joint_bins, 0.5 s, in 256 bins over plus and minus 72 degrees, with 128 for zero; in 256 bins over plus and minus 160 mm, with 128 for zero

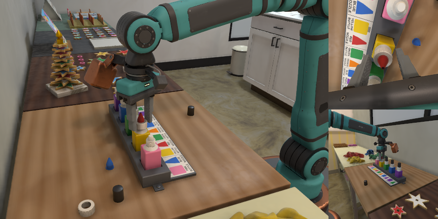R joints -16 7 96 0 78 63, 696 188 107, 0 0 -100, 73 69 0, 47. Base. Camera 717 821 454, -11 -89 -44, -99 12 2

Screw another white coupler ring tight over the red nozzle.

128 128 128 128 129 21 109 128 128 128
